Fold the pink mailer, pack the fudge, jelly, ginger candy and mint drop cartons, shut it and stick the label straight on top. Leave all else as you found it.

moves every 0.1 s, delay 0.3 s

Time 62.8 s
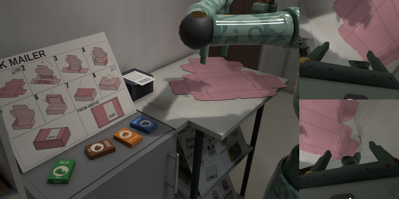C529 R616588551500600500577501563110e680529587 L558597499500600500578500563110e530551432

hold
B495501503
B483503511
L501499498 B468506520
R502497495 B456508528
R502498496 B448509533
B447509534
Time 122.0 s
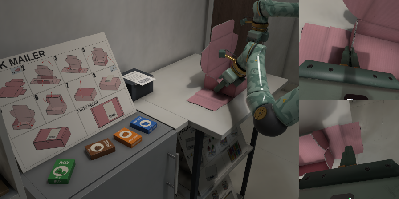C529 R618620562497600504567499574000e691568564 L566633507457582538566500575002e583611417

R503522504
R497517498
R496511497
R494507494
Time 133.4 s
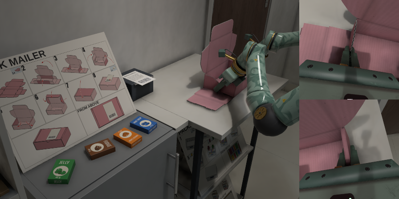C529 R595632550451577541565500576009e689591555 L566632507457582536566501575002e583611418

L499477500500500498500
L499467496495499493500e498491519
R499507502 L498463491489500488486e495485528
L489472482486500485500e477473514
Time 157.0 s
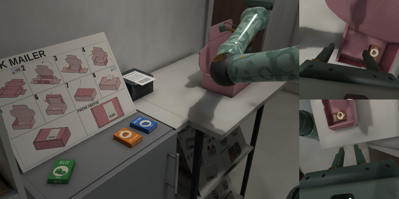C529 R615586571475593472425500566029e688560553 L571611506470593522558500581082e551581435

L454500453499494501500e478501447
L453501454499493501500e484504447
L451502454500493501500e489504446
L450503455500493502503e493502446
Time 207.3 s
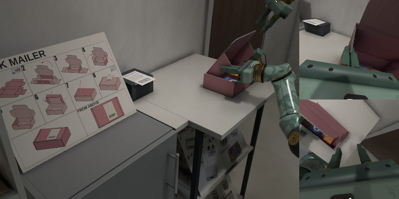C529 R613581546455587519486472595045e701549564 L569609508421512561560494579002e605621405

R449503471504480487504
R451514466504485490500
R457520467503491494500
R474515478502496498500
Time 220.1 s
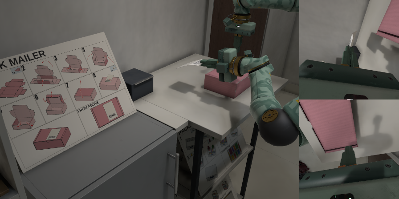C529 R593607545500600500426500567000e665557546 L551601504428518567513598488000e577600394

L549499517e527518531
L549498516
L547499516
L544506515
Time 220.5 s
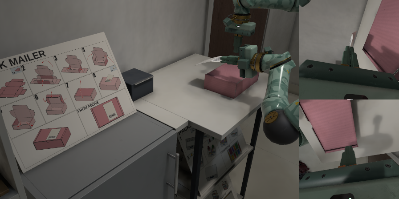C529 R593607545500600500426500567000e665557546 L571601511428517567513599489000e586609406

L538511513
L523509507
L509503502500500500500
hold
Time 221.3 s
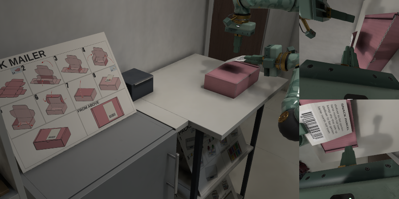C529 R593607545500600500426500567000e665557546 L594604519427517566513599488000e604617421

R486503485 L502515497e501502495
R478507475 L503514496
R472510469 L504514496
R473514470 L503511497
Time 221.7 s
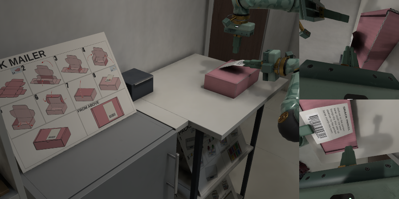C529 R591607544500600500426500567000e664557544 L594609519427517566513599489000e603617419

R479517476 L502508498
R488512486 L501504499
L501501499
R500500500 L501500500
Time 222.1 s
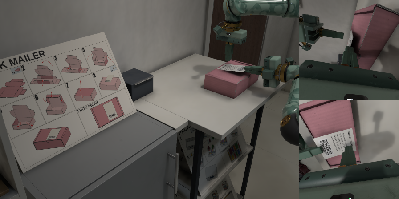C529 R580612532501600500426501567000e654558532 L595615517427517566513599489000e604618417

R501500500
hold
hold
hold
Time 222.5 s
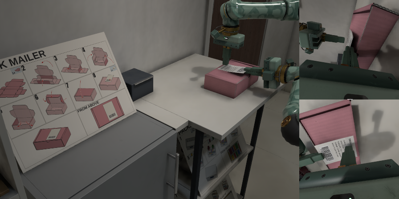C529 R578614530500600500426500567000e651559527 L596616517427517566513599489000e604618417

L501499499
hold
hold
hold
R500507500
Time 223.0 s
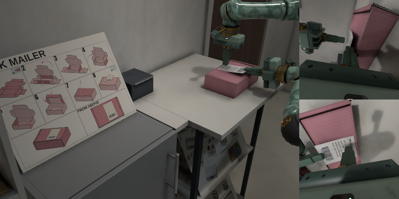C529 R578614530500600500426500567000e651559528 L596615517427517566513599489000e604619417

R500514500
R500514499
R500509499 L500499500500500500510
L501498500500500500509
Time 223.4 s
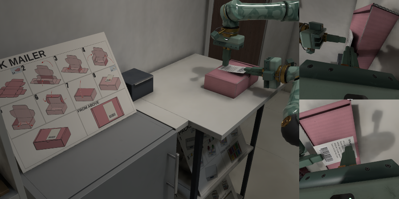C529 R578617530500600500426500567000e651560527 L596615517427517566513599489000e604619417

L502497498
L508496493
R501504499 L515496486
R503499497 L521494481
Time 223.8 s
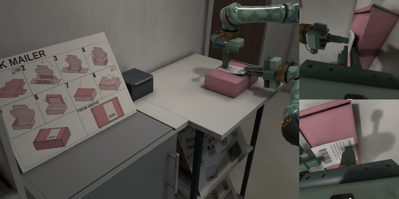C529 R578618530500600500426500567000e651561527 L596615517427517566513599489008e604618417

R506493494 L522492478500500500503e510507489
R513491488 L512491482498500498500
R519494483 L499490486496500496503
R517503487 L491490489495500495500
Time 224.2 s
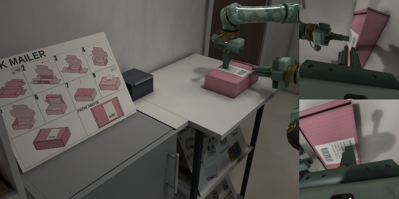C529 R579618529500600500426500567000e651562528 L603613511427518566513598488009e608621414

R509509492 L490491489496500495503
R504510496 L490491488496500495500
R502506498 L491491488495500495503
R503498498 L491491489495499495500
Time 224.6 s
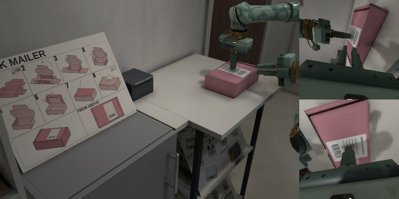C529 R585617524500600501426499567000e657562535 L602609505429526565519597483017e609622410

R507493495 L492491490496499495500
R513491489 L495494493497500497500
R519494483
R516502486
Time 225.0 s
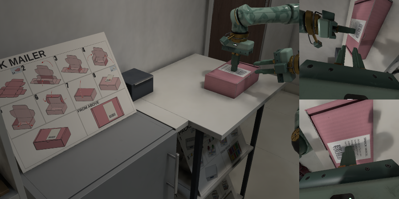C529 R586618523500600500426500567000e658564536 L598606500431535563526594477020e609623408

R509509492
R503511496
R501507499
R501504500
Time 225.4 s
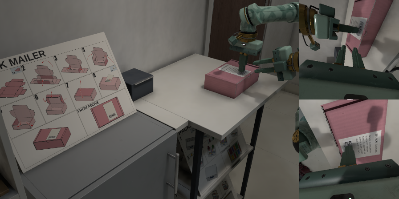C529 R592617517500600501426499567000e661563540 L597604499432538562528593475020e610623408

hold
hold
hold
hold
L500500501
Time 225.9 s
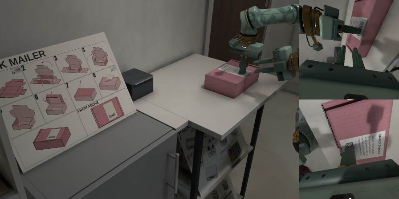C529 R593619517499600500426499567000e662564540 L597605499431538562528593475020e610623408

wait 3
R500493500
R501481501500500499513
R506471507
R512468515500500500513
R514468519
R513467520500500500514 L500500500
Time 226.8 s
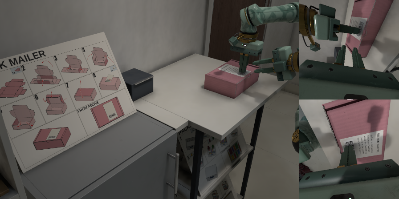C529 R593616517500600500426500567014e662562541 L597605499431538562528593475020e610623409

R513467520
R513470518
R509482511
R503493504
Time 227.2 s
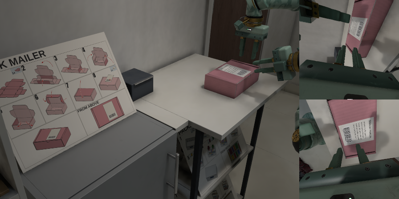C529 R598602524499600500426499567041e667554547 L597605499431538562528593475020e610623409

hold
hold
hold
hold
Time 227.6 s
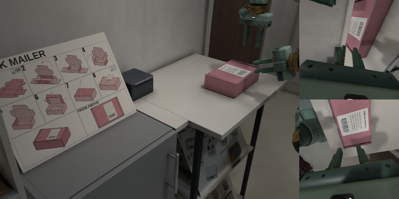C529 R601594529499600500426499567041e671549550 L597605499431538562528593475020e610623409

hold
hold
hold
hold
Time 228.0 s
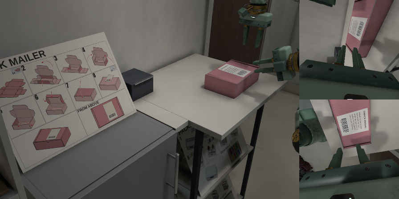C529 R601594529500600500426500567041e670548550 L597605499431538562528593475020e610623409

hold
hold
hold
hold
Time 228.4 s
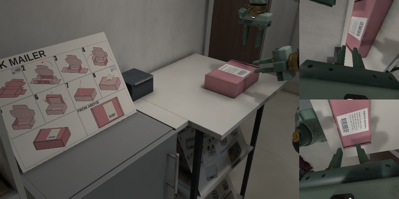C529 R601594529500600500426500567041e670548550 L597605499431538562528593475020e610623409

done
